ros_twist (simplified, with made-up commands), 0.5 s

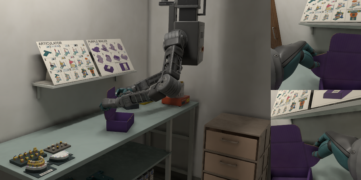R 512 -30 166, 33 64 -70, 94 -15 31, 3, tips 15 38 125, 23 55 126, 6 55 125, -10 40 66. L 483 245 163, 50 -51 -70, -86 -40 -33, 5, tips 15 -35 125, 24 -55 127, 6 -55 126, -10 -41 66. Base. Camera -300 1972 671, 31 -93 -20, -95 -32 0

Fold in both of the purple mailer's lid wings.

right_twist: {linear: {x: 0.000, y: 0.000, z: 0.000}, angular: {x: 0.00, y: 0.00, z: 0.00}}
right_gripper: {position: 0.000}
right_thumb: {thumb_x: 0.005, thumb_y: 0.033, thumb_z: -0.015}
right_index: {index_x: -0.003, index_y: -0.012, index_z: -0.007}
right_middle: {middle_x: -0.002, middle_y: -0.012, middle_z: -0.008}
right_ring: {ring_x: 0.000, ring_y: -0.001, ring_z: -0.006}
left_twist: {linear: {x: 0.000, y: -0.001, z: -0.001}, angular: {x: 0.00, y: 0.00, z: 0.00}}
left_gripper: {position: 0.000}
left_thumb: {thumb_x: 0.004, thumb_y: -0.038, thumb_z: -0.013}
left_index: {index_x: -0.004, index_y: 0.022, index_z: -0.006}
left_middle: {middle_x: 0.000, middle_y: 0.009, middle_z: -0.008}
left_ring: {ring_x: 0.000, ring_y: 0.000, ring_z: -0.008}
cmd_vel: {linear: {x: 0.000, y: 0.000}, angular: {z: 0.000}}
